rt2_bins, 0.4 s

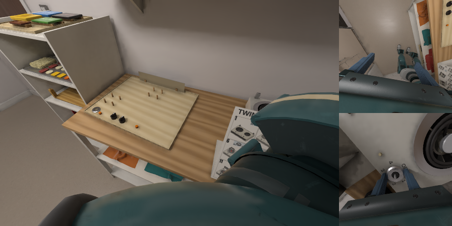R -71 -755 89, 0 0 -100, 23 -97 0, 46. L 328 296 493, 0 0 -100, 0 -100 0, 110. Base. Head -34 46. Camera 96 -45 564, 58 -39 -72, -56 -83 0

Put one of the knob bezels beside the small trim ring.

0 128 128 128 128 128 128 113 128 128 128 128 128 128 0 128 128 128 128 128
